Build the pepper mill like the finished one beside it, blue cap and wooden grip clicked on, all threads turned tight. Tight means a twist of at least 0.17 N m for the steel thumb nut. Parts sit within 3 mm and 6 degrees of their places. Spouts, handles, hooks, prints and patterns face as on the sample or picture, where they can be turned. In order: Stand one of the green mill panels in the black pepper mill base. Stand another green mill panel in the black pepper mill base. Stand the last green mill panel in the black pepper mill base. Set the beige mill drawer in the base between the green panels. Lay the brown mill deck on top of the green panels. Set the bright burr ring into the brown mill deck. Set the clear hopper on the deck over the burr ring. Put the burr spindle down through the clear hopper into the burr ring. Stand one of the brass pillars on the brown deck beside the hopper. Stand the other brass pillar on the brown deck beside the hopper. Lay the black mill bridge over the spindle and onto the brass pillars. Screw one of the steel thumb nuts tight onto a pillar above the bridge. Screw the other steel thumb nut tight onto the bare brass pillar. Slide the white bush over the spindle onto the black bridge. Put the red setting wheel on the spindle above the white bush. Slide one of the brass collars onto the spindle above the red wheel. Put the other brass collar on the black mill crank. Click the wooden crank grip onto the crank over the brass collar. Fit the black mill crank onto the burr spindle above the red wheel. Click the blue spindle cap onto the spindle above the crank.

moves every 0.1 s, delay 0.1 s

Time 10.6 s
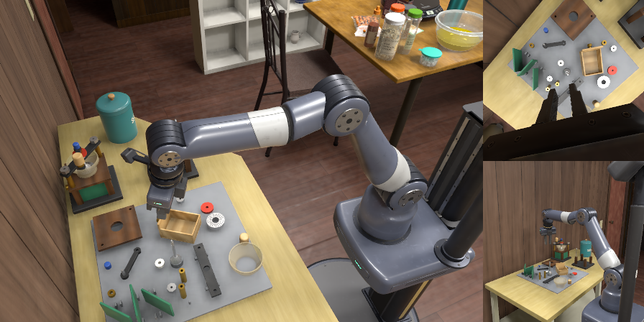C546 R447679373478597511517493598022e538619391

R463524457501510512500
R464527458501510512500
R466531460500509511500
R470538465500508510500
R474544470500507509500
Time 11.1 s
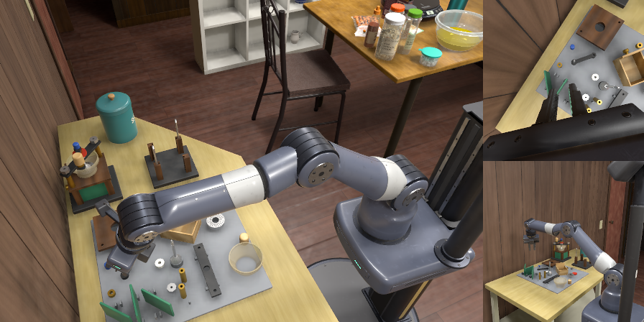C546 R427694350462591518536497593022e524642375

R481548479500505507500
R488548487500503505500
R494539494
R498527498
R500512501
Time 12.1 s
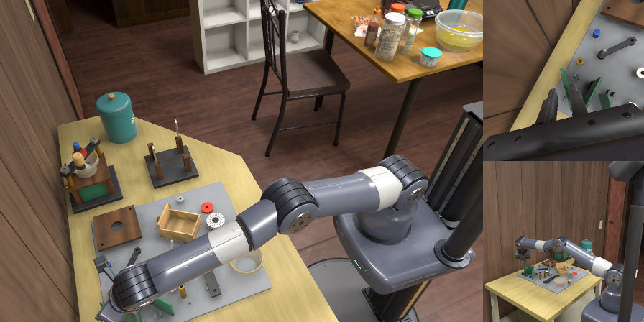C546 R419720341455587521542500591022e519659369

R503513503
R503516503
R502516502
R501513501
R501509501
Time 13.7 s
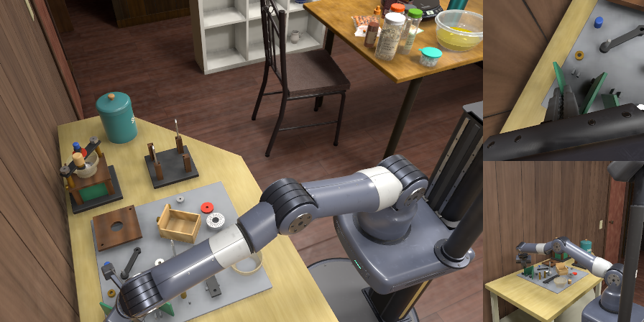C546 R420729342454587520542501591004e519659369

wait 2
R501490501
R501480501
R501471502
R501466504
R502454509500499500500
R503446516500498499500
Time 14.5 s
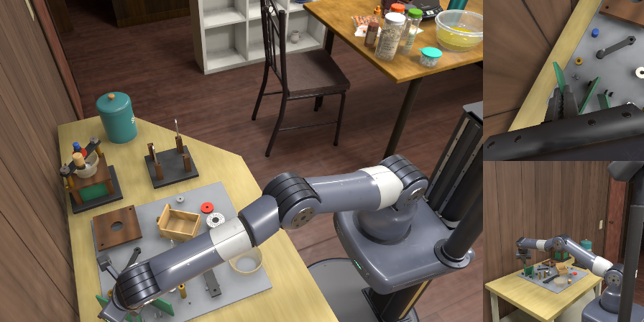C546 R420716343454587520542501591004e521652371

R505445527500496499500
R507451538500493499500
R509460548500491499500
R510470556500490498500
R511480560500490498500
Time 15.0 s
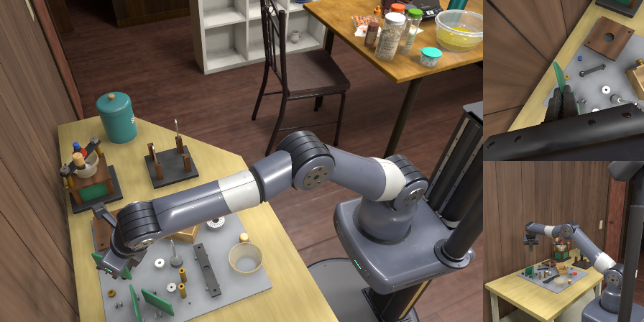C546 R423691361454587515531500595004e529629386

R511486562500489499500
R511489561500489499500
R511489561500489499500
R512489562500489499500
R512489562500489500500
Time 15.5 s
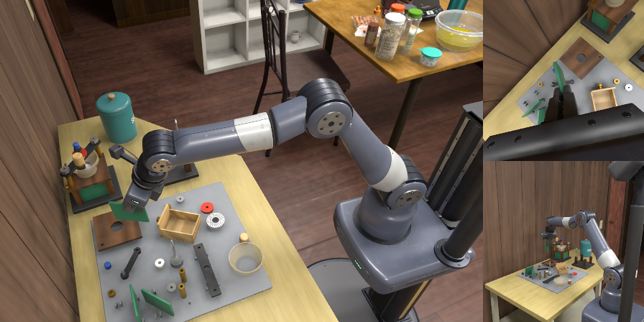C546 R429684394454588505510500599004e539616404

R512488562500489500500
R511488562500488500500
R511489561500488500500
R512490561501489501500
R512490561501489501500
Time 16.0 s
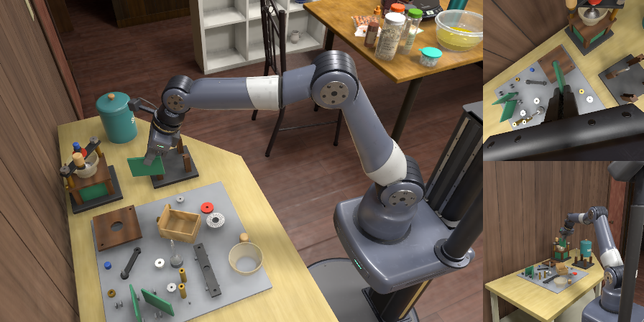C546 R434678427454588494489501599004e544612420

R512491562500489501500
R511498562500489502500
R511507560500489502500
R510524549500490501500
R508541538501493501500
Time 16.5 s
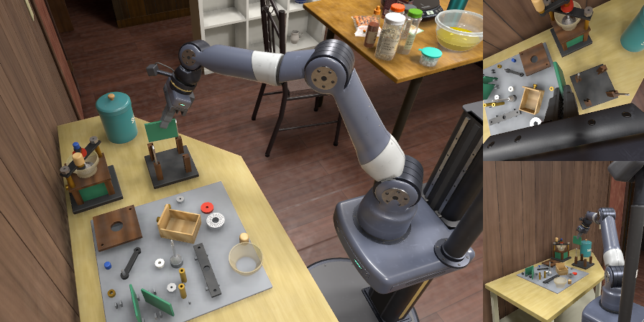C546 R440678460453587484469501595004e543617436

R504551521501496501500
R502552507
R501543500
R501528499
R501513499
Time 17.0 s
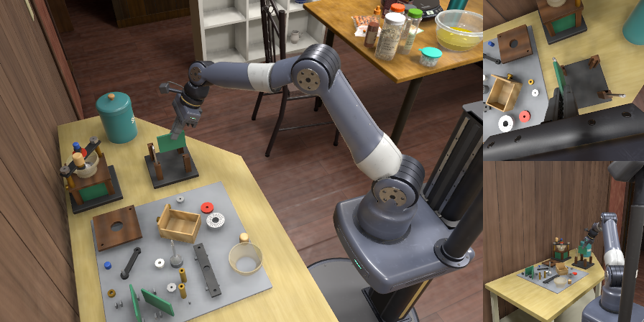C546 R441703467454587482463500593004e538624441

hold
hold
hold
R501499500
R501499499
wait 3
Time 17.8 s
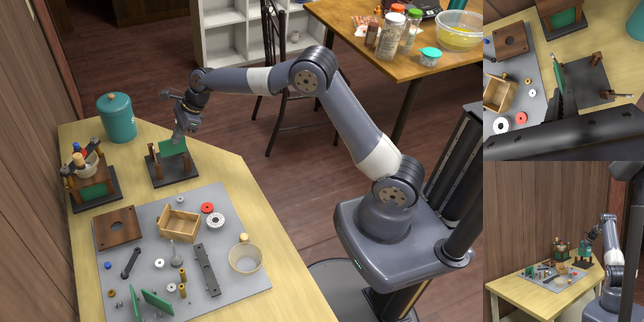C546 R441705467454587482463500593004e538624441

R498502497
R495505495499500500500
R495508495
R497507496
R499504498
hold
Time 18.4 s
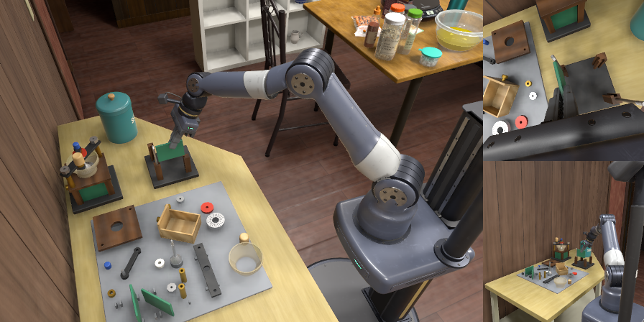C546 R439708465454587481463501593004e536626441

hold
hold
R502500500500500499500
R502502500
R501504500
R501504500
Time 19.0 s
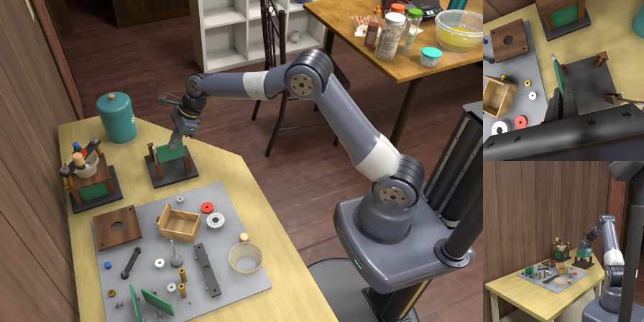C546 R439710465455587481463501593004e535626442

R501503500
hold
R501499500
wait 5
R501497499
R500496499
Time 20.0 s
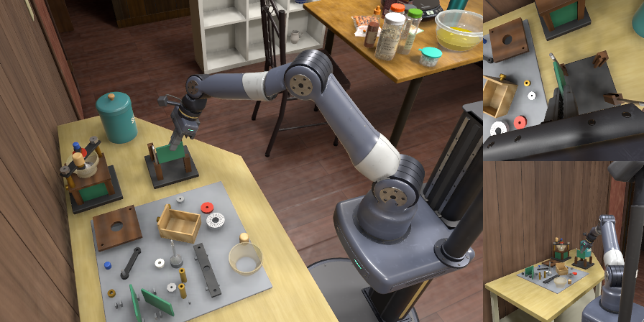C546 R439710466455587481463501593004e535626442

R500496499
hold
hold
hold
R501500500
R502502500
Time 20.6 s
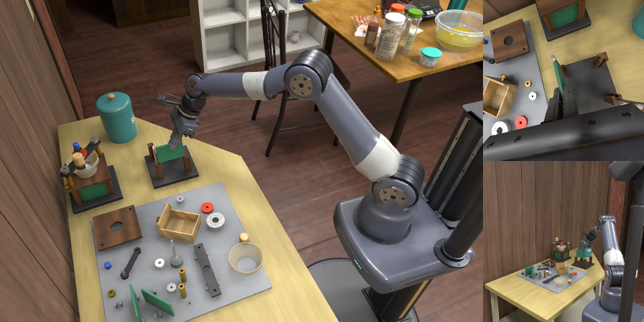C546 R439709465455587481463501593004e535626441

R502504500
R501504499
R501503499
R501499500
hold
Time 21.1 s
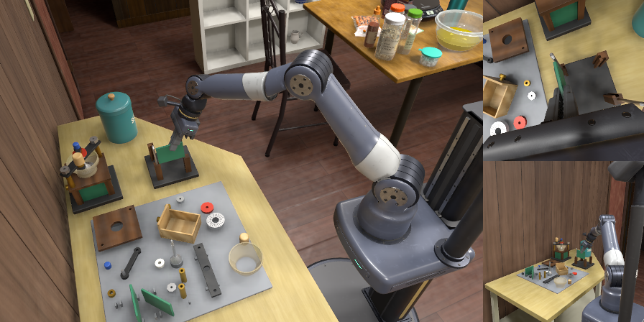C546 R439710465455587481463501593004e535626442

hold
R501499499
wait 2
R501497499500499500500
R501496500
R501496500
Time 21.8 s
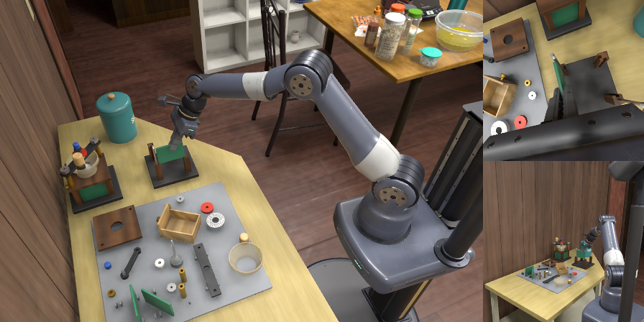C546 R439709465455587480463501593004e535626442

hold
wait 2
R501500500
R501502500
R501504500500501500500
R501504500
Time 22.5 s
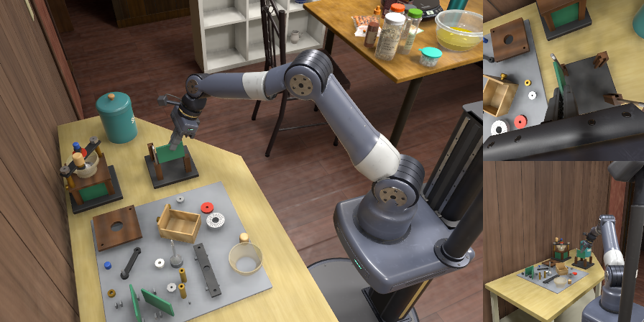C546 R439710465455587481463501593004e535627442

R501503499
R501503499
R501499500
hold
hold
hold
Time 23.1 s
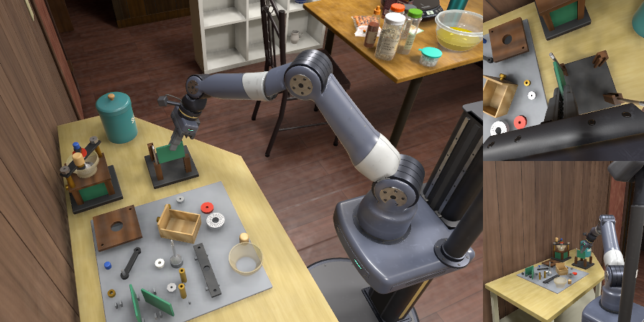C546 R439710466455587481463501593004e535627442

hold
hold
R500497498
R499495498
hold
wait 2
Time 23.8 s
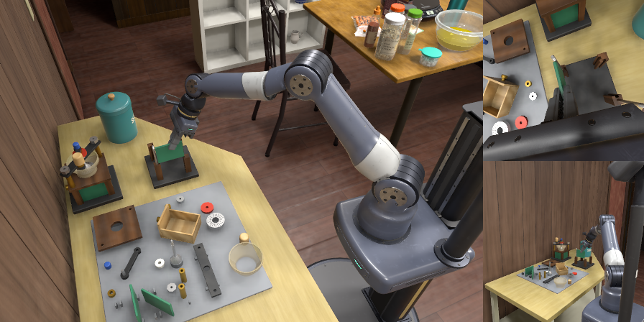C546 R438709465455587481463501593004e535626441

R501500500
R501502500501500500500
R501504500
R501504500
R501503500
hold
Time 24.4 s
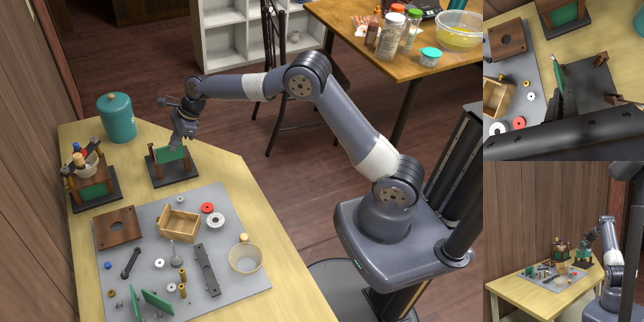C546 R438711465455587482463501593004e535627441

hold
hold
R502508499
R502517499
R501521500
R501522500
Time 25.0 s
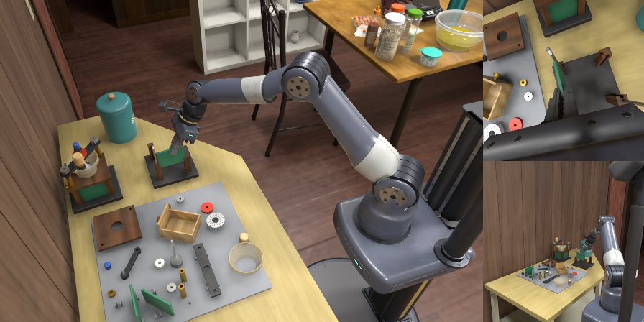C546 R439717465455587482463501593004e533629442

R501522500499499500500
R501519499
R501514499
R502509499
hold
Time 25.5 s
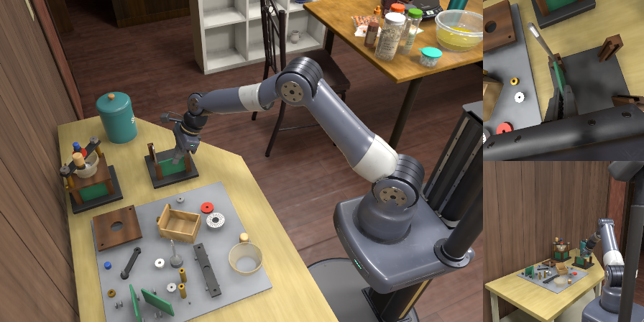C546 R439726465455587481463501593004e531633444

hold
R501499499
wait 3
R501500499
R501502499
R501503499
R501499500500500500500
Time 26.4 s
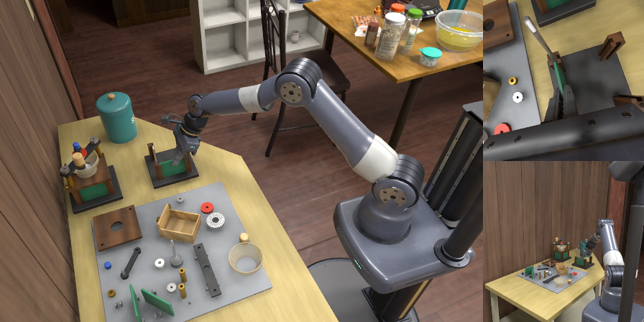C546 R439727465454587481463501593004e530633444

hold
R501499499
hold
hold
hold
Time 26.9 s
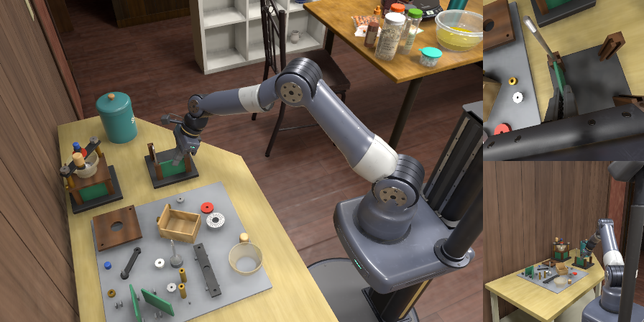C546 R439727465454587481463501593004e530633444

R501499499500500499511
hold
R501499500
hold
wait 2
R501488500
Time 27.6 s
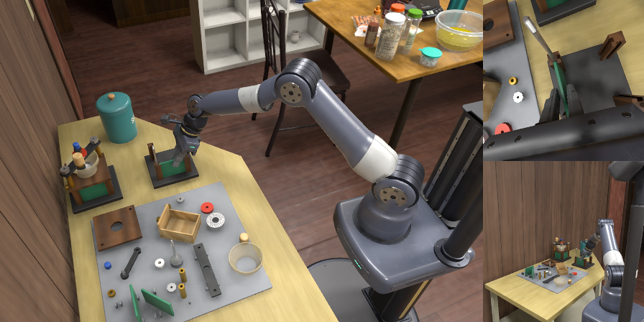C546 R439727465455587481463501593015e530633444

R501476499500500500506
R501464496500501500500
R500459489499503499500
R499465472496509496500
R497477453494515493500
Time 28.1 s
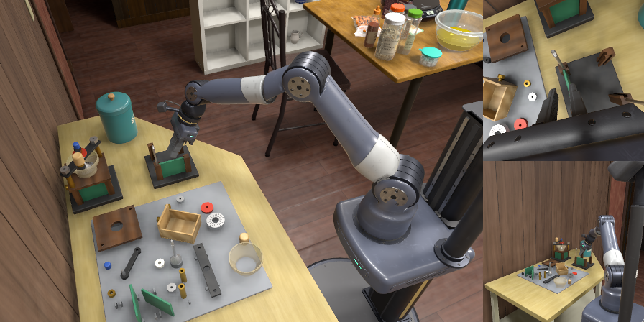C546 R438710460456588482469505595021e535625439

R496492442493519491500
R497501440493520491500
R497504440493521491500
R497504440493521491500
R497505440494521492500
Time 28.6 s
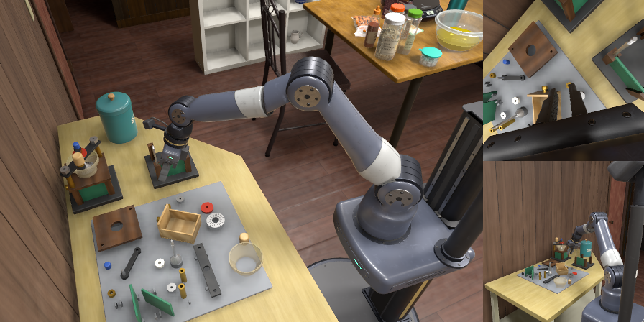C546 R436710428466593485508518598021e533622422

R497505440495521492500
R497504440495522492500
R497504441495522492500
R497505442495522492500
R497505441496522493500
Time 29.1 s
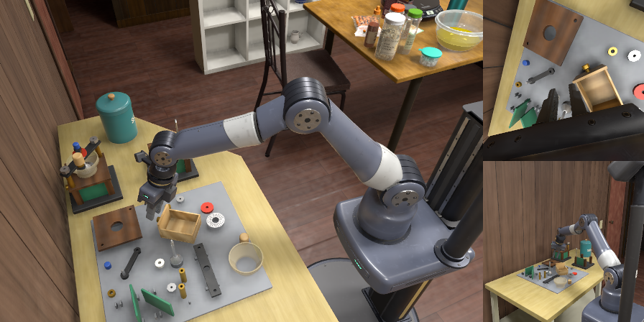C546 R434713396475596490549521585021e528626406

R497504442497522493500
R497504442497522493500
R497504442497522493500
R498504441497522493500
R498505446498521494500
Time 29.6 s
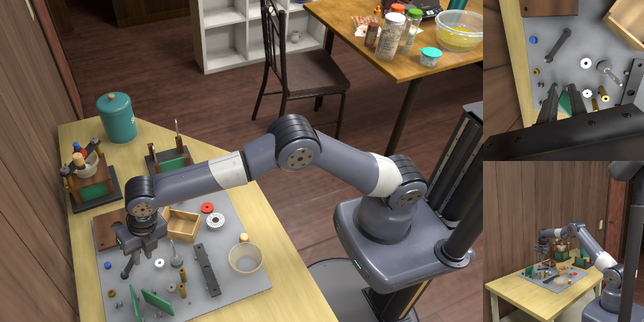C546 R432715363485599494581515556021e521640390

R498507453499519495500
R498509465499514497500
R499510478499508498500
R500506491500504499500
R501501498
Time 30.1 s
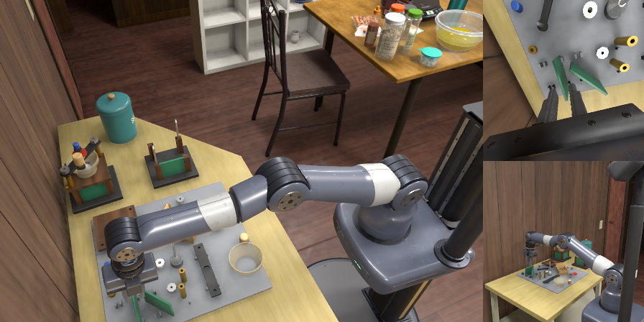C546 R431720347490599497592510537021e516656380

hold
hold
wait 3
R500499502
hold
hold
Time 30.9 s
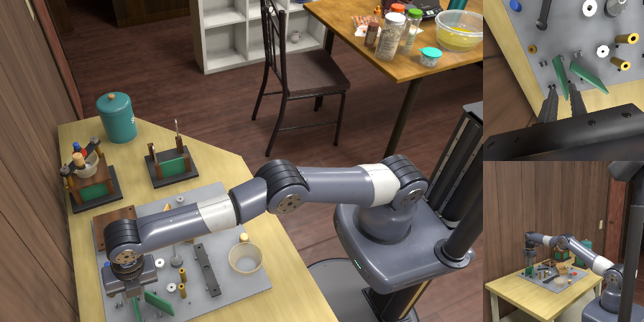C546 R431720347490599497592510537021e516656380

hold
R500508501500500499500
R500516501500499499500
R500520501500499499500
R500517501
R501514501
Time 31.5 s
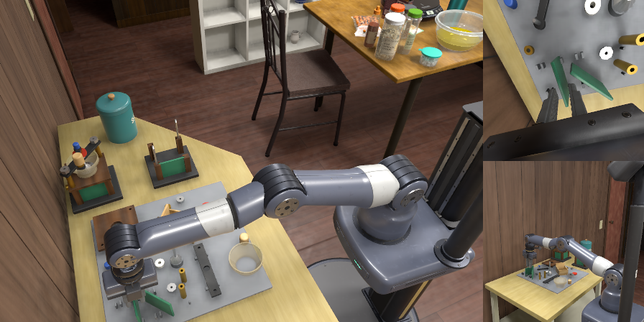C546 R431726347492600497592509538021e514660379

R501509501
R501504501
R501501501
hold
R501499501500500500479
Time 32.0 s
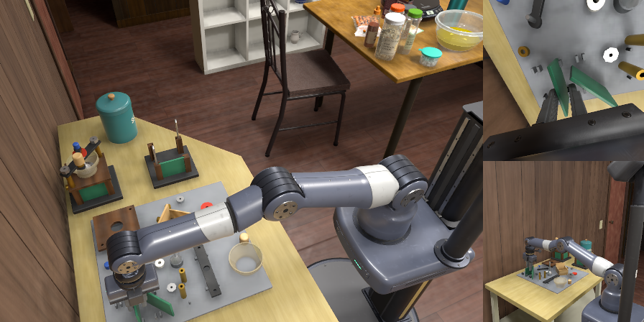C546 R431730347492600497592509538021e514661379

hold
hold
hold
hold
hold
R501487501
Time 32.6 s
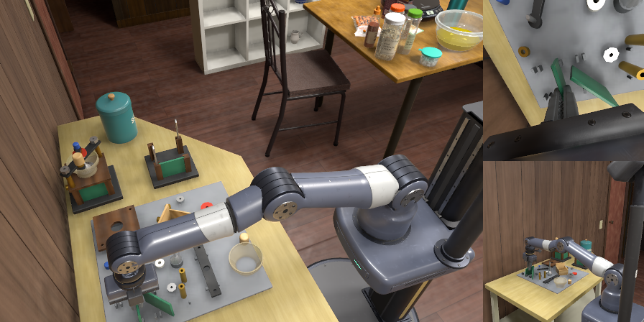C546 R431730347492600497592509537004e514661379

R502474501
R503458503499500501500
R505450506499501501500
R512445515500502499500
R520448525501504497500
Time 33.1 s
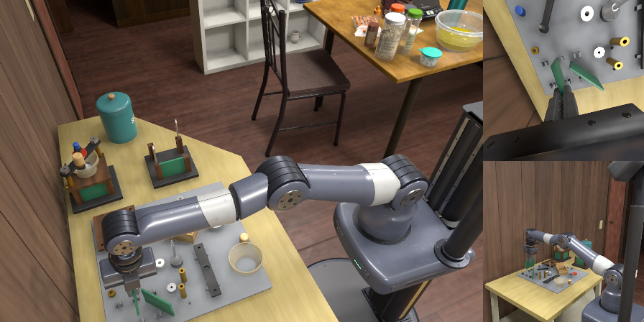C546 R433709350492600496593509536004e517650382

R528459535501505497500
R535471543500506498500
R539487547500507498500
R541497550501507497500
R542504551501508496500
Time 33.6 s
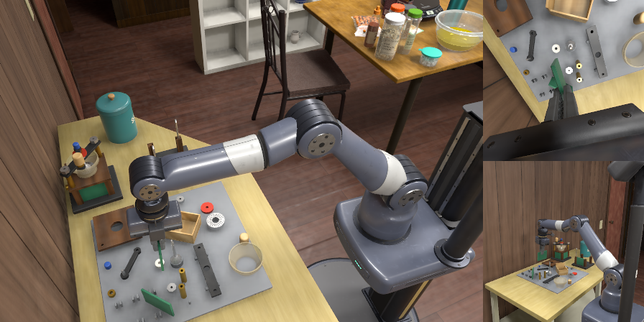C546 R451696373495600498597505525004e534621395

R542507550501508497500
R540512547501507497500
R536515543501506498500
R525517531501504498500
R515518519501503499500
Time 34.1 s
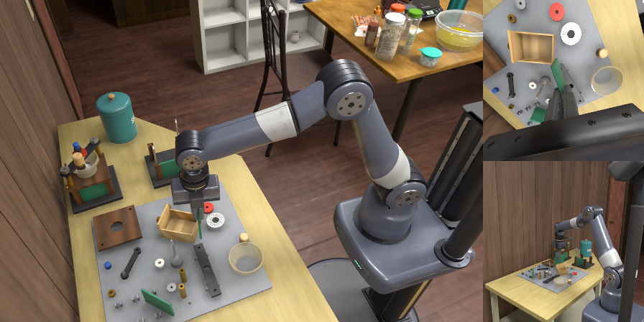C546 R470703396499600499599501513004e547610405

R506512507
R503504502
hold
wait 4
R501500500
hold
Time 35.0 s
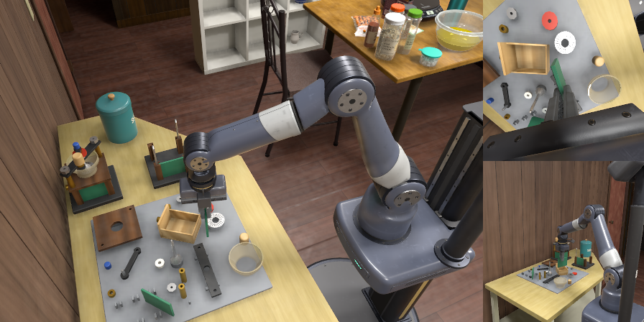C546 R472706397500600500599500512004e547610405

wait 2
B500497500
B501487501
B502472503
B503457504
R499500504 B504448504
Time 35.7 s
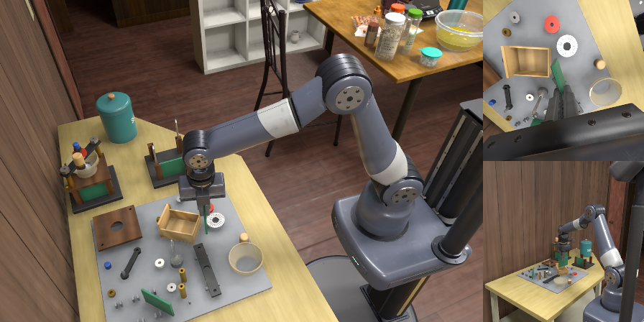C546 R469706404499600500599501513004e543610415

B504444505
B504445505
B503450505
B503461504
B502475502
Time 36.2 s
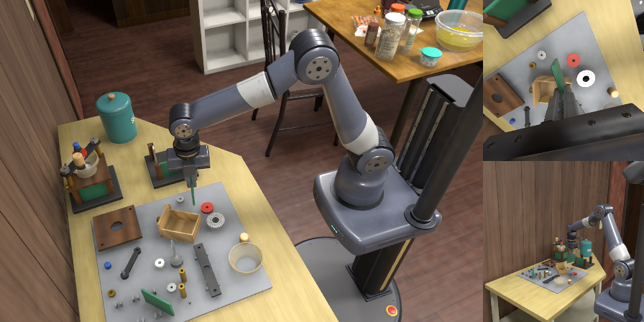C546 R458707430500600499599500515004e533610439

B501489501
hold
hold
hold
hold
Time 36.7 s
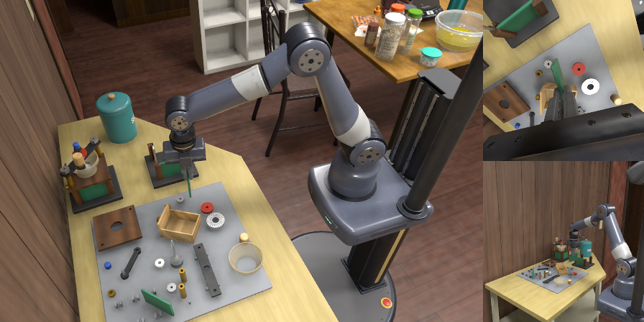C546 R457706431500600500599500515004e532610442

R500487502
R499474503
R494460508500499500500
R488453515500497500500
R481452524500496500500
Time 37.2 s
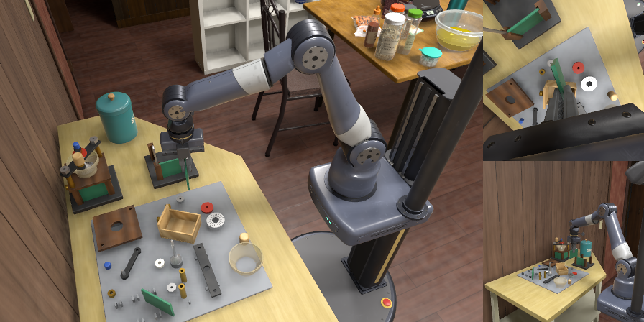C546 R455694434500600500599501516004e534608443

R474456532500495500500
R468464538500494500500
R465471541501493500500
R465479542501493500500
R466486541501493500500
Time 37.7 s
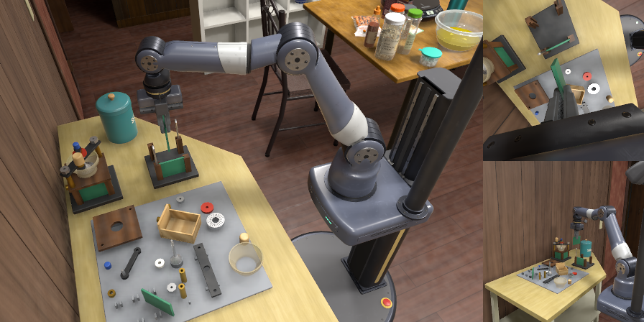C546 R437672454500600500596500528004e521618451

R466500542500494501500
R466517541501494502500
R474537531501495501500
R488552515500497499500
R497558505
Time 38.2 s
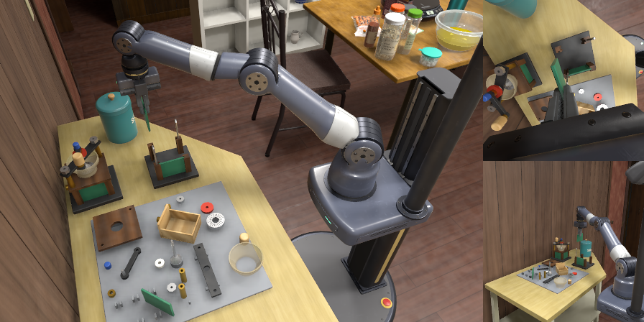C546 R422682471499600500593501536004e505637460

R500555501
R501544500
R501532500500500500500
R501517500
hold
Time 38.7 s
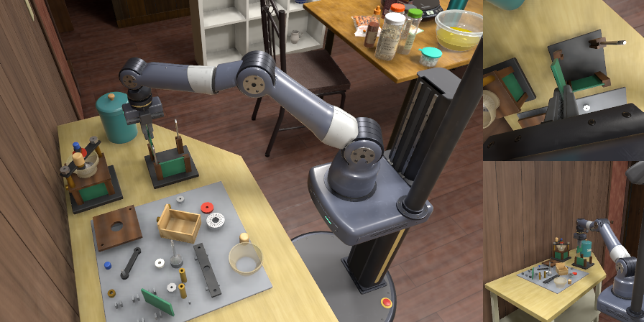C546 R422706472500600500593500537004e505638460

hold
hold
hold
hold
R502499499
hold
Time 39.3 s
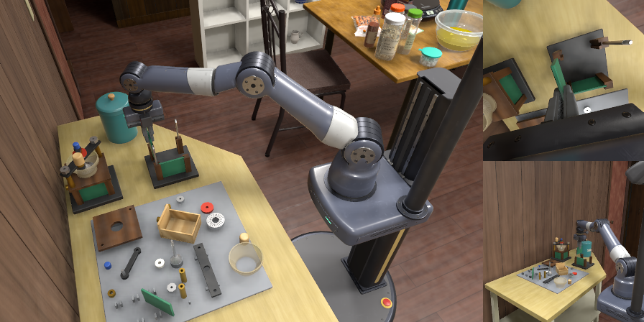C546 R422706472500600500593500537004e505638460

hold
hold
R503505498
R504510497500501500500
R503508497
R502502499
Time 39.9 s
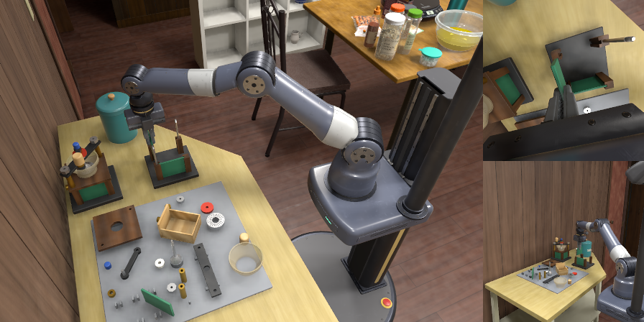C546 R423709471500600500593500536004e505637459

hold
hold
hold
R501501500
R501503500
R501505500
